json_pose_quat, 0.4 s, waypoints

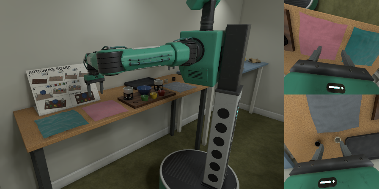R 467 -440 146, 1 0 -100, 27 96 0, 55. L 561 427 140, 0 0 -100, 27 96 0, 68. Base. Camera -270 1142 523, 53 -77 -35, -83 -56 -1
{"right": {"position": [0.467, -0.440, 0.146], "rotation": [0.007, 0.135, 0.991, -0.001], "gripper": 0.055}, "left": {"position": [0.561, 0.427, 0.140], "rotation": [0.000, 0.134, 0.991, 0.000], "gripper": 0.068}, "base": [0.000, 0.000, 0.000]}

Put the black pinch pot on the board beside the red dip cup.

{"right": {"position": [0.479, -0.529, 0.126], "rotation": [0.007, 0.135, 0.991, -0.003]}, "left": {"position": [0.561, 0.428, 0.139], "rotation": [0.000, 0.134, 0.991, 0.003]}}
